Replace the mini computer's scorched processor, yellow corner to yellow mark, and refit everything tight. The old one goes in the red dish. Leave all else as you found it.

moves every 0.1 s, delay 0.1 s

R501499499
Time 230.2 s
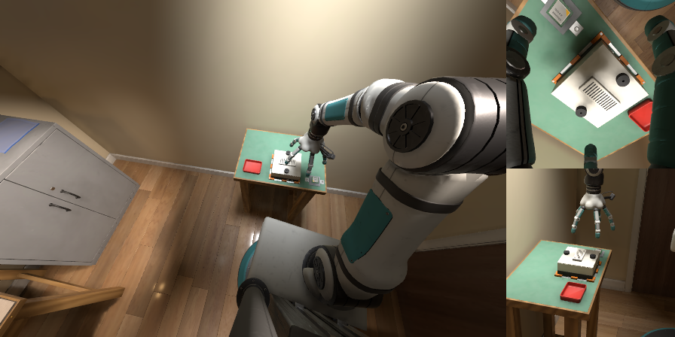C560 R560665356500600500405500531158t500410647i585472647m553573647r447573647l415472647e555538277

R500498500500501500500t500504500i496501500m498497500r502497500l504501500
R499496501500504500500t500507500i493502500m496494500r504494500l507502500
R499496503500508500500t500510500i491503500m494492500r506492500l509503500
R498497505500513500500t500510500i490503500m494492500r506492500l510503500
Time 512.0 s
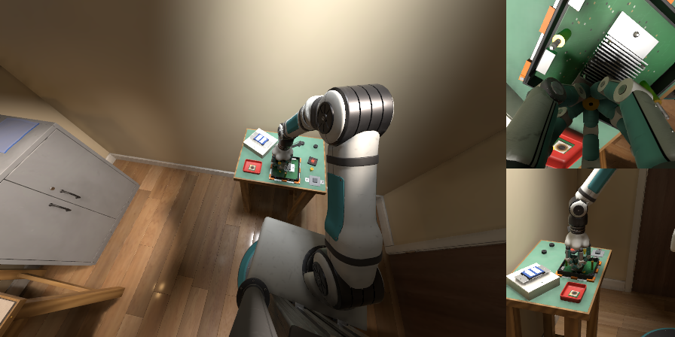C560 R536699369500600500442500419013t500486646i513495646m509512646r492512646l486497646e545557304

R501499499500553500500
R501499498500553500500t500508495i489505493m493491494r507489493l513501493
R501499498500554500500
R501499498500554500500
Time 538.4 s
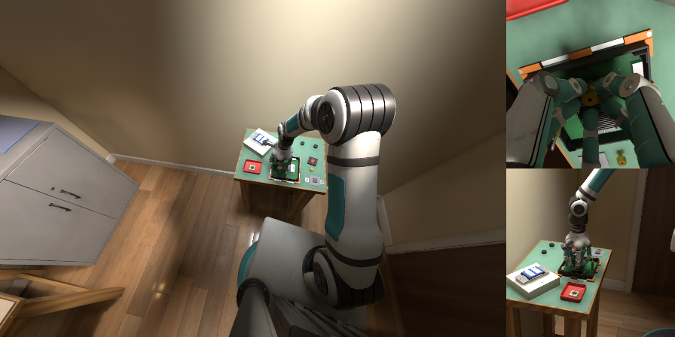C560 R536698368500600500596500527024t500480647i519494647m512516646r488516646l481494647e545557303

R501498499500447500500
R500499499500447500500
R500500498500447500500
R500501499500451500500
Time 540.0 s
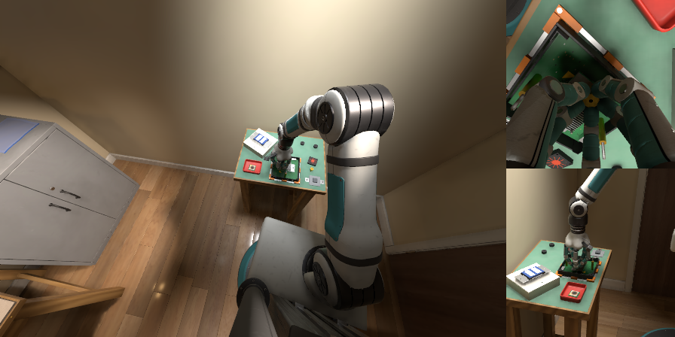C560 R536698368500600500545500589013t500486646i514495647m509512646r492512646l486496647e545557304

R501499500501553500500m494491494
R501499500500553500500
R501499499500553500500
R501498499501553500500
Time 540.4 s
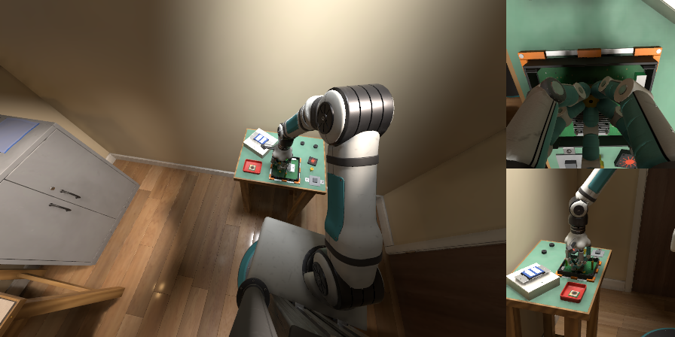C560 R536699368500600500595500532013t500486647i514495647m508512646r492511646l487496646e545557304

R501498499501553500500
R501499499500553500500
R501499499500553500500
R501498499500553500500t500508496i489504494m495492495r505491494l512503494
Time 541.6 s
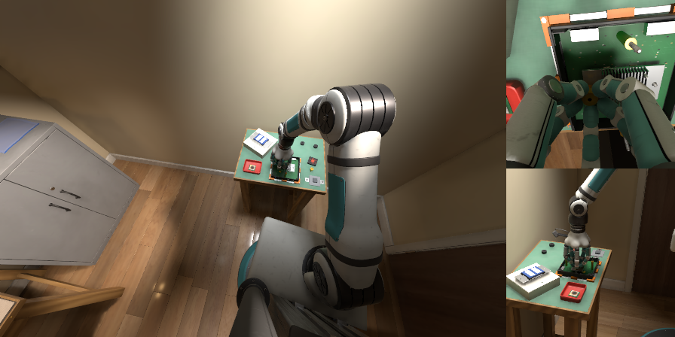C560 R536698368500600500536500407017t500483647i516495647m509513646r491513647l484495647e545557303

hold
Rt500499500l499500500
R501497499t500498500i502499499m502503500r498502500l498499500
R501490499r498502500l498499500
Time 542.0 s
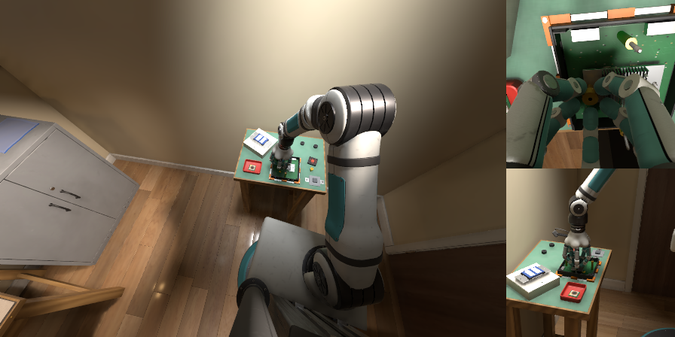C560 R536698368500600500537500407024t500479646i519494647m511515646r488516647l481494646e545557303

R503484499500497500500i502499500m502503501
R509483498500490500500
R516485497500480500500r500501500
R521490496500467500500
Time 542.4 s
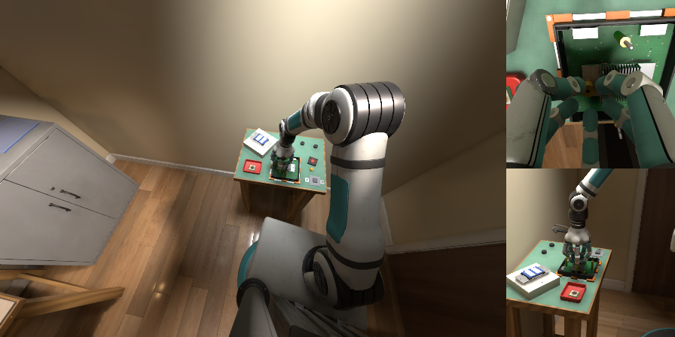C560 R537693368500600500540500408028t500478646i521493646m513518646r487518647l479493646e546554301

R524495496500457500500
R525498496500452500500
R524499496500452500500
R524500496500452500500
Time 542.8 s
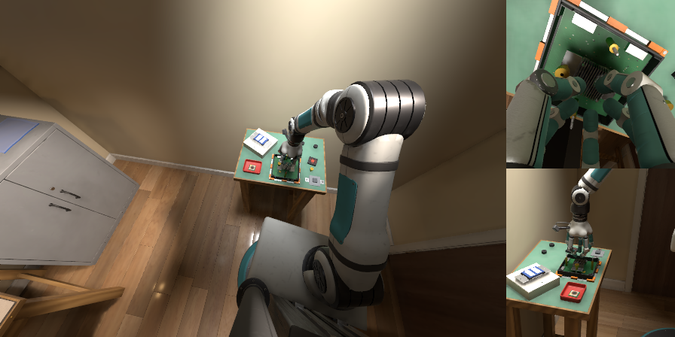C560 R547690367500600500585500447029t500478646i521493647m513519647r487518647l479493646e551552299

R524500496500452500500
R524500497500452500500
R524500497500452500500
R524500496500452500500
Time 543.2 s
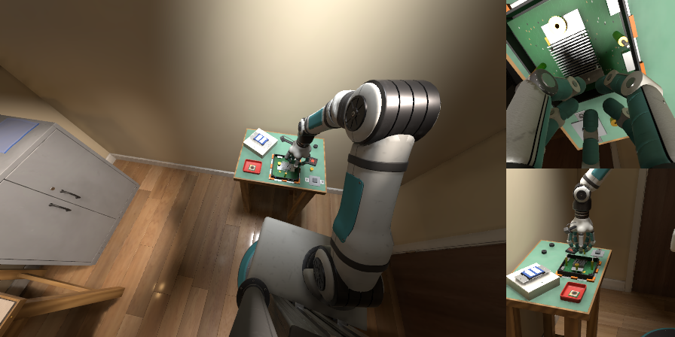C560 R557690366500600500599500515029t500478646i521493647m513519647r487518647l479493646e555551298

R524500496500452500500
R524500496500452500500
R524500496500452500500
R524500496500452500500
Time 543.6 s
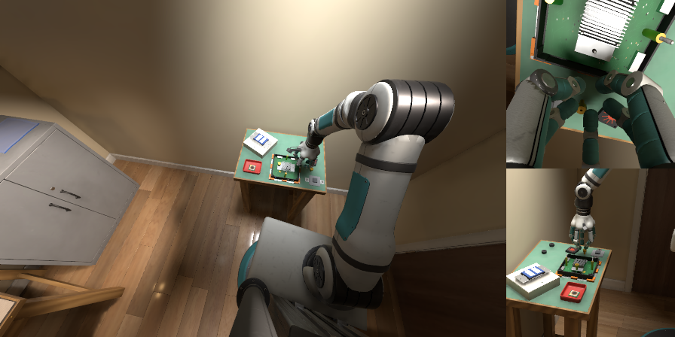C560 R567691365500600500566500575029t500478646i521493647m513519647r487518647l479493646e560551298

R525501496500453500500
R525503496500457500500
R521506497500470500500
R515507498500483500500
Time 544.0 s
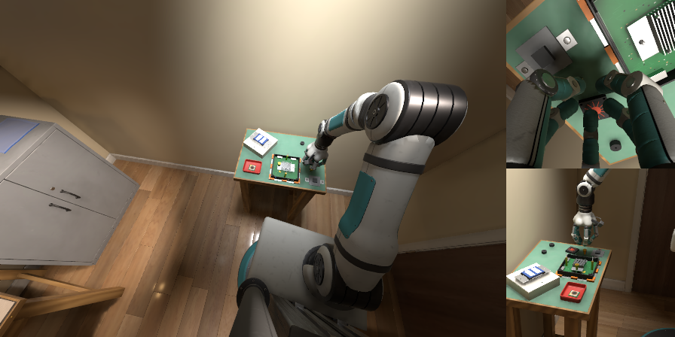C560 R577692364500600500504500600029t500478646i521493647m513519647r487518647l479493646e565552298

R508504498
R503501498501498499500
hold
R500499499500500500500
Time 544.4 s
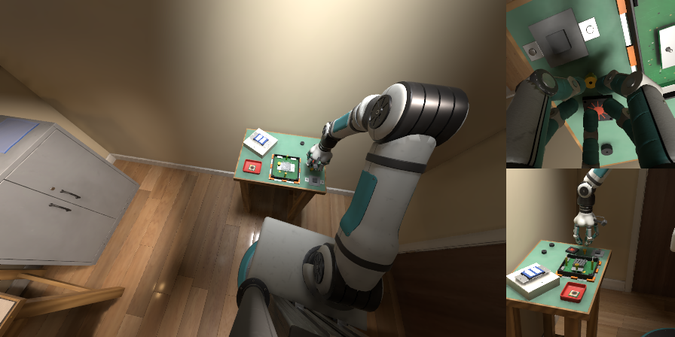C560 R581694363500600500489500599029t500478646i521493647m513519647r487518647l479493646e567553299

hold
hold
R500505499
R500513499
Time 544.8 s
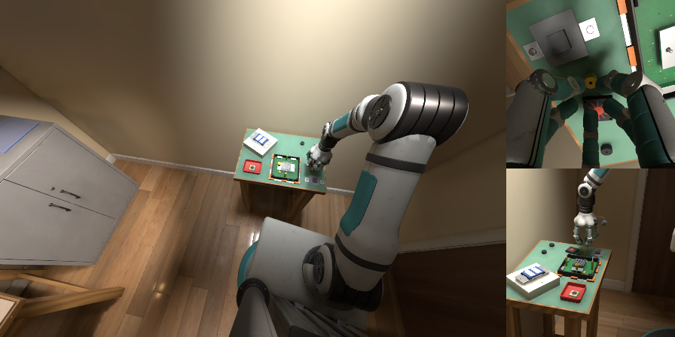C560 R581694363500600500488500599029t500478646i521493647m513519647r487518647l479493646e567553299

R500518498
R500519498
R500516498
R500512499t500501500i498501500m499498500r501499500l501500500
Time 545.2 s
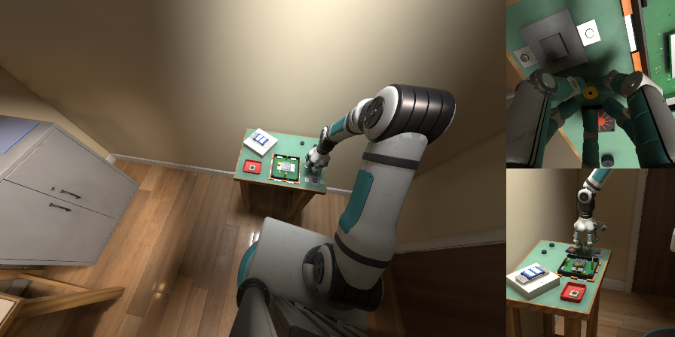C560 R581701363500600500489500599029t500478646i521493647m513519647r487518647l479493646e567557303

Rt500505500i495502500m497495500r503496500l504502500
R501501499
Rt500505500i494502500m497495500r503496500l504502500
Rt500505500i494502500m497495500r503496500l505501500
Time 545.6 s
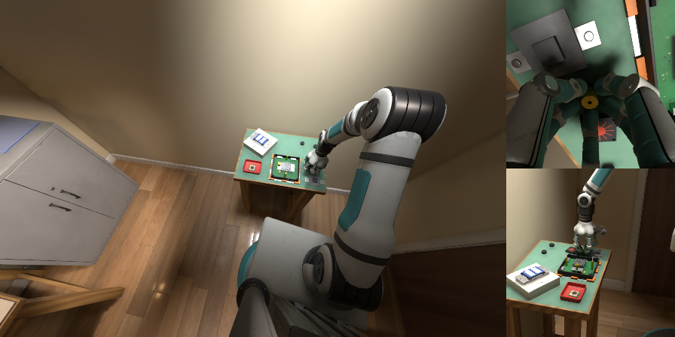C560 R581704363500600500489500599022t500481646i518494647m511515647r489516647l481494646e568559305

Rt500505500i494502500m497495500r503496500
Rt500505500i494502499m496495499r503495500l505501500
Rt500501499i497501498m498497498r501498498l502501499
Rt500504497i493502495m495494495r504494495l506502496
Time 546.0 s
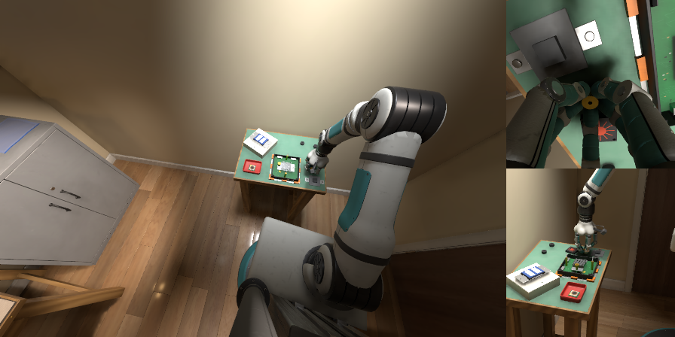C560 R581704363500600500489500599015t500485647i514496648m509512648r491513648l484495647e568559305

R500499499t500508495i488504493m493490493r507490493l511504494
R500495499t500510494i487504492m492489492r509489492l512504492
R500490499501499500500t500509495m492490493r508490493l512504493
R497488499501492500500i488504493l512503493
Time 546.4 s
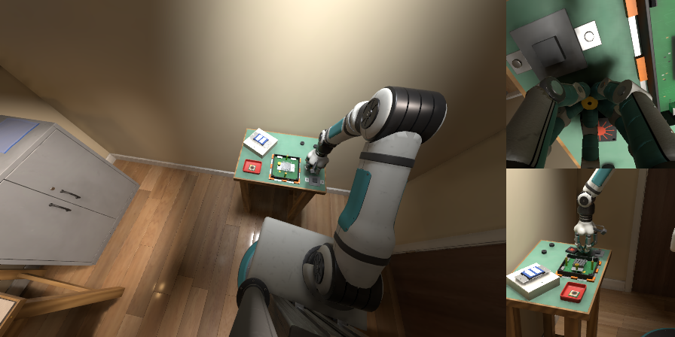C560 R581704363500600500489500599013t500486646i512496647m508511647r491512646l485496646e568559304

R493488499500483500500
R489489500499469500500
R487491501500457500500
R486493500500450500500
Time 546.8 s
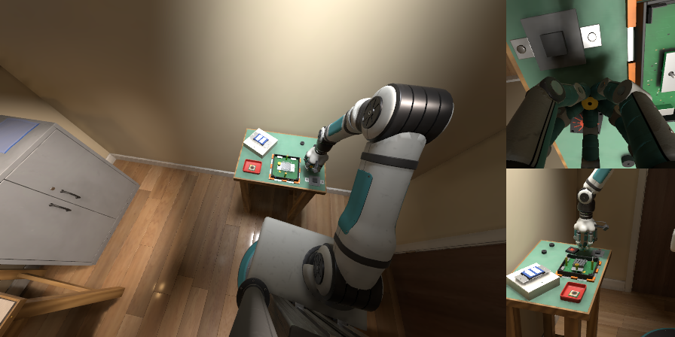C560 R578699363500600500464500593013t500486646i512496647m508511647r491512646l485496646e566556302

R486494500500448500500
R486494500500448501500
R485494500500448501500
R485494500500448500500
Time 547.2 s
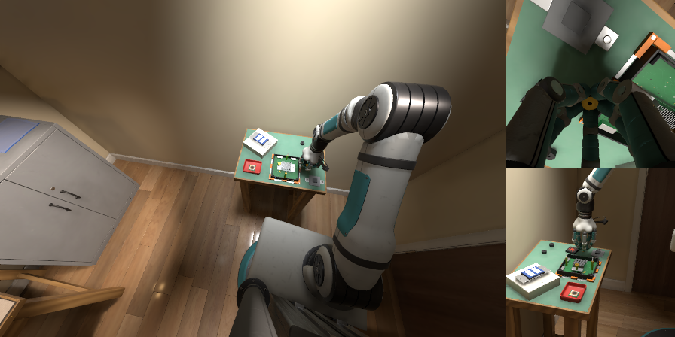C560 R572697364500600500410500544013t500486646i512496647m508511647r491512646l485496646e562554301

R486495500500448500500
R485495500500447500500
R485495500500447500500
R485495500500448500500m491491493r508490493l512502493
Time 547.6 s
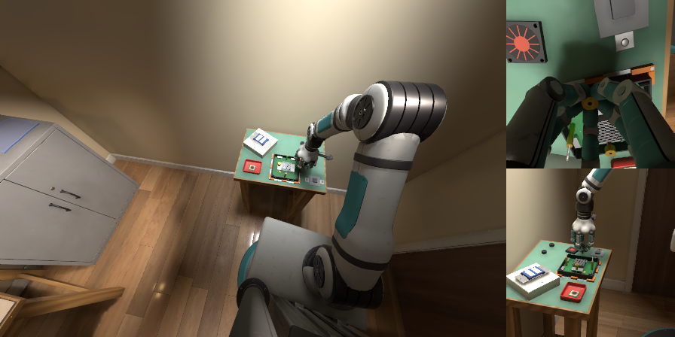C560 R565695364500600500405500469013t500486646i512496647m508511647r491512646l485496646e559553300

R486496500500449501500
R485497500500453501500
R486499500501460500500
R490503500501475500500
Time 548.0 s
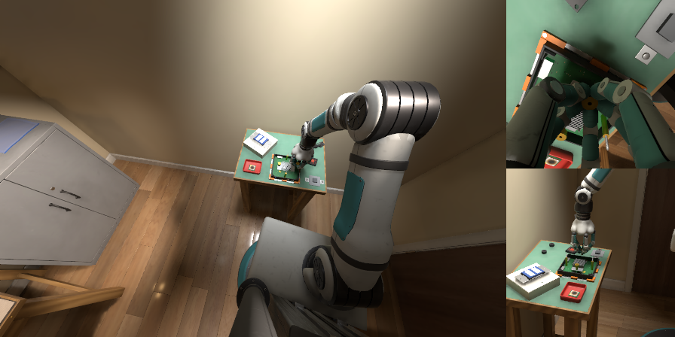C560 R558694365500600500451499413013t500486646i512496647m508511647r491512646l485495646e556553300

R494506499500488500500
R497505499
hold
hold
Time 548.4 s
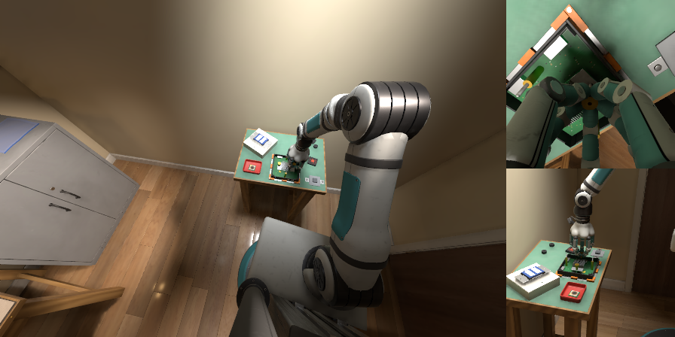C560 R555696365500600500474500403013t500486646i512496647m508511647r491512646l485495646e554554301

hold
R502500499
R502501499
R502503499
R502503499
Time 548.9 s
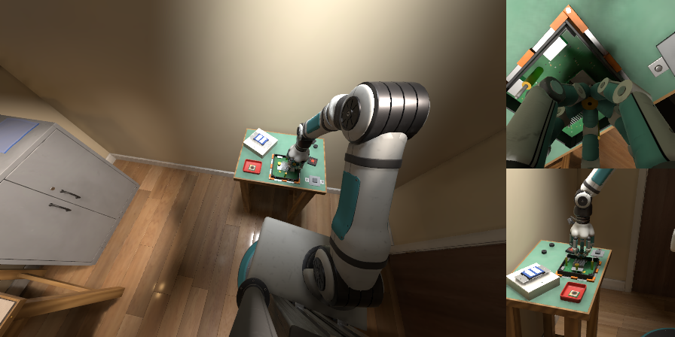C560 R555696365500600500473500404013t500486646i512496647m508511647r491512646l485495646e554554301

R502503499
R501503499
R500502499
hold
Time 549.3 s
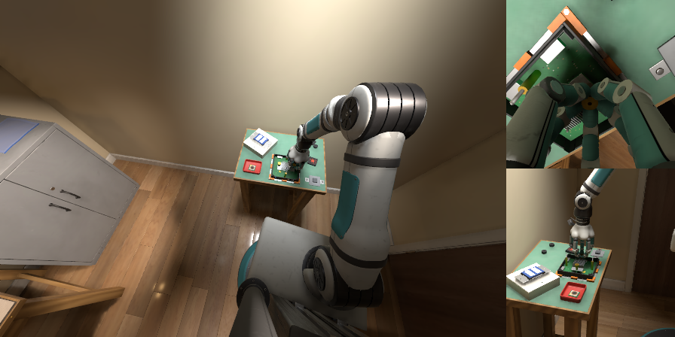C560 R556698365500600500473500404013t500486646i512496647m508511647r491512646l485495646e555555302

Rt499507497i490504495m492491494r508491494l511502495
hold
Rl511502494
Rt499507496
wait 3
R501499499500501501500
R501499499500511501500
R501499499500524500500
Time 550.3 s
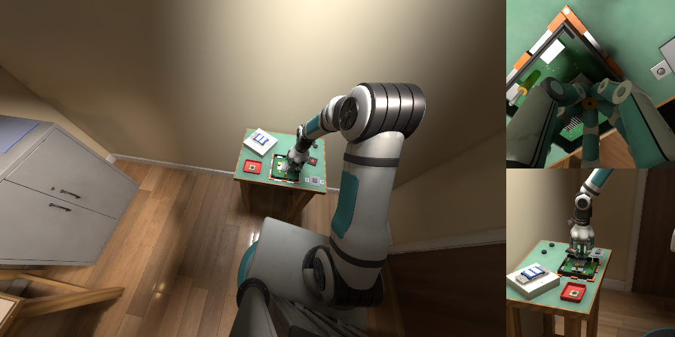C560 R556698365500600500473500404013t500486646i512496647m508511647r491513647l485495646e555555302

R501499499500537500500
R501499499500547500500t499508495i489504493m492490492r509489492l513502493
R501499499500553500500t499508496
R501499499500554500500t499507496
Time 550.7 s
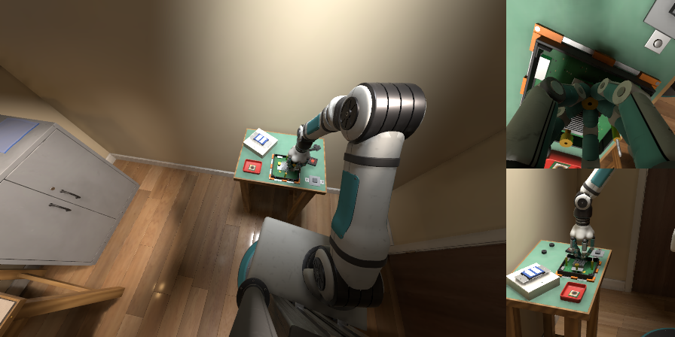C560 R556698365499600500430499429013t500486646i512496647m508511647r491513647l485495646e555555302

R501499499500554500500t499507496
R501499499500553500500
R501498499500553500500
R501498499500554500500
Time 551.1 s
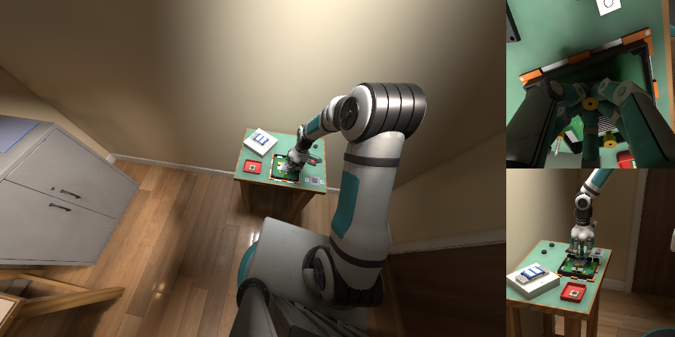C560 R556699365499600500400499500013t500486646i513496647m509511647r491512646l486496646e555555302

R501499499500554500500
R501499499500553500500
R501498499500553500500t499507496m490490493l511502494
R501498499500554500500
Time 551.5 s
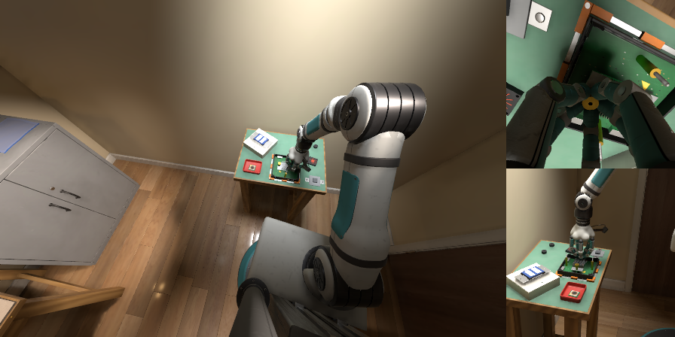C560 R555699365499600500429499570013t500486646i513496647m509511647r492512646l486496646e555555302

R501499499500554500500
R501499499500554500500
R501499499500554500500
R502498499500553500500
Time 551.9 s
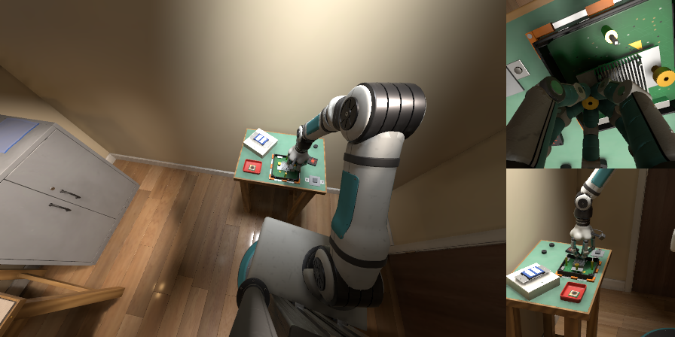C560 R555699365500600500490500600013t500486646i513496647m509511647r492512646l486496646e555555302

R502498499500553500500
R502499499500554500500
R501499499500554500500
R501498499500554501500
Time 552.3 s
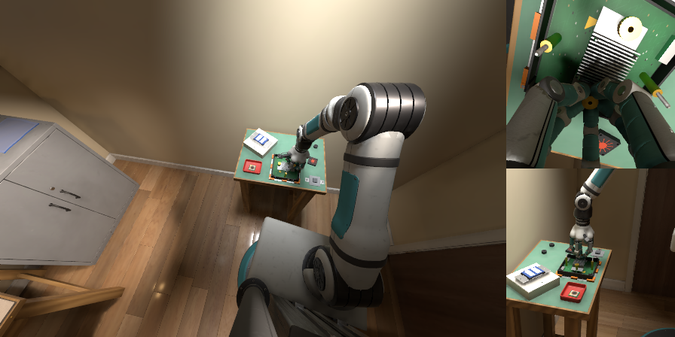C560 R555699365500600500571500570013t500485646i513495647m509511647r492512646l486495646e555555302

R501498499500553501500
R502499499500553500500
R501498499500554500500
R501498499500554500500
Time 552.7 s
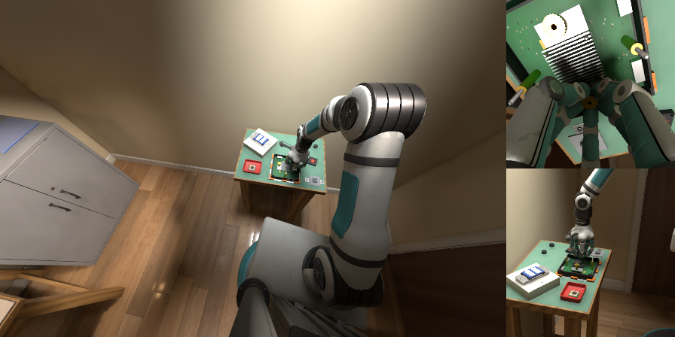C560 R555699365499600500600501500013t500485646i513495647m508510647r492512646l486495646e555555302

R501499499500554500500
R501499499500553500500
R501498499500553500500t499508496i490504494m492492494r507491494
R501498499500546500500t500503499i495502498m496496498r503496498l505501498
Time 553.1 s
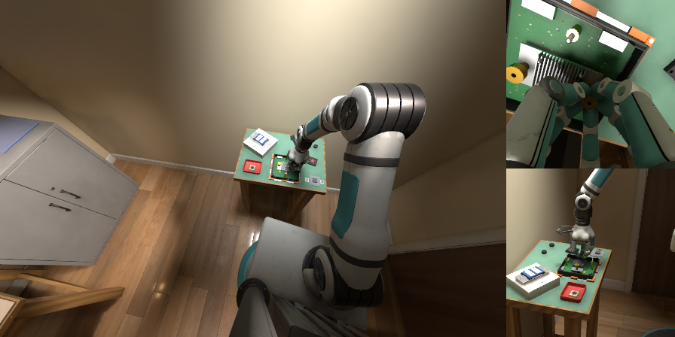C560 R556699365500600500570501429013t500485646i513495647m508511647r491512646l485495646e555555302

R501498499500536500500t500499500i501500500m501500500r501500500l501500500
R501497499500522500500r500501500l499500500
R501497499500509500500m500501499
R501497499t500499499i501500499m500501499r500500499l500499499
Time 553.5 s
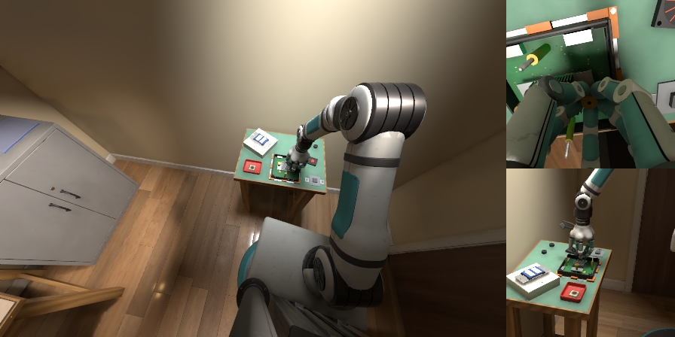C560 R556698365500600500526500403015t500484647i514495647m509511647r491513647l484495647e555555302

Rt500498500i502499500m501502500r499501499l499499499
Rt500497500i503499500m502503500r498502499l497498499
Ri503499500r498502499
Ri503499500l498499500
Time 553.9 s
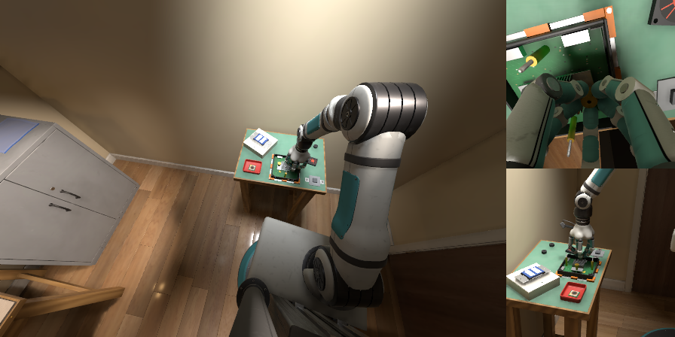C560 R556698365500600500522500403018t500483646i515495647m510513647r490514647l482494646e555555302

R500499499500492500500t500499500i503499500m501502500l500500501
R500498499500480500500r500500501
R500498499500466500500r500500501
R500499499500455500500
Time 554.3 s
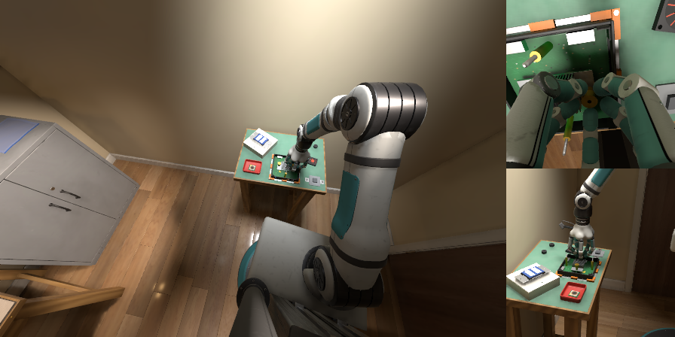C560 R556698365500600500535500406023t500481646i518494647m512515647r488516646l480493647e555555302

R500499499500449500500
R500499499500447500500
R500499499501446501500
R500499499500446501500
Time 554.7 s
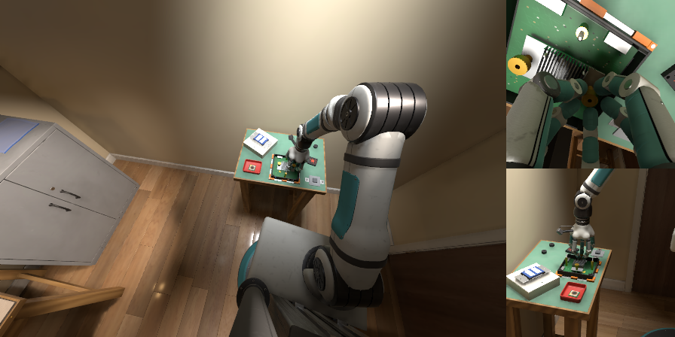C560 R555698365500600500588500452024t500480646i519493647m512516647r488516647l481493647e555555302

R501499499500446500500
R501499499501446500500
R501499499501447500500
R501499499500447500500
